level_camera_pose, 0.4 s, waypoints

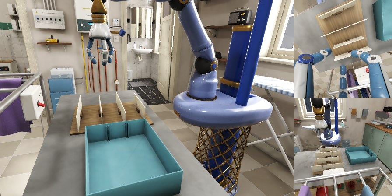R -188 103 726, 1 100 0, -53 0 -85, 55, tips 0 -42 147, 28 16 147, -28 16 147. Base. Camera 353, 1 34 94, 100 -3 0
R453526432501600500447500415055t500500500i500500500m500500500 B500500500

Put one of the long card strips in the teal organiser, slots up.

R441534423501600499423500436030t500513498i491494497m509494497
